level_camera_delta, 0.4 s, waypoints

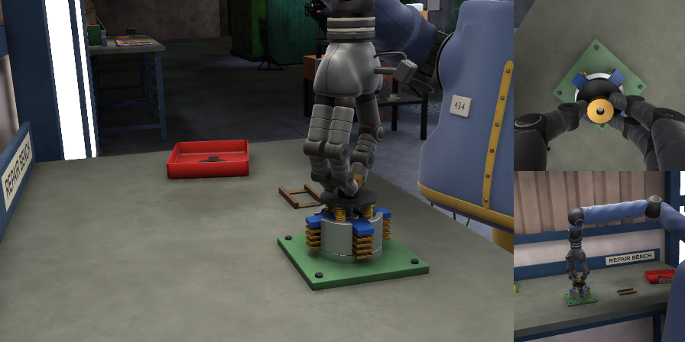R 115 227 778, -1 100 0, -63 -1 -78, 25, tips 0 -25 176, 15 22 177, -15 22 177. Base. Camera 347, -1 27 96, 100 4 0

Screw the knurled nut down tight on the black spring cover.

R499500500500478500502t500498500i500501500m500501500 B500500500
